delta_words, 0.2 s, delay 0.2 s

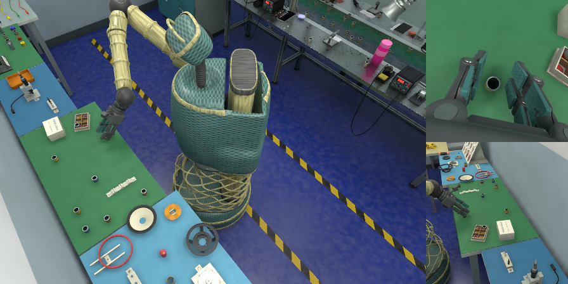R -539 1135 872, -57 73 -38, -56 0 83, 41. Camera 1987, 1 81 59, 100 -1 0

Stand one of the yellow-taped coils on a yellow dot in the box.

R near 1 close 24
